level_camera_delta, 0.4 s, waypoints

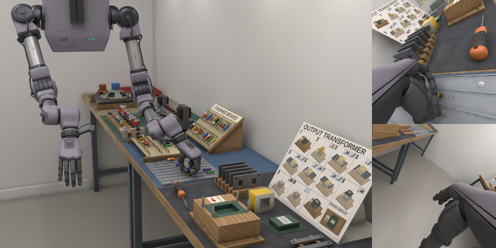R -386 615 1507, -1 100 -1, 24 0 -97, 96, tips 15 -12 123, 26 105 124, 5 106 125, -16 106 122, -40 102 103. L 21 698 1747, 0 100 0, -85 0 53, 4, tips 15 -33 108, 22 -60 109, 5 -43 74, -11 -40 66, -27 -38 59. Base. Camera 1516, 0 27 96, 100 -1 0

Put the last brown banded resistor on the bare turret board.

R500500500 L500511501500500500501t500501500i500499500m500500500r500500499l500500500 B500500500
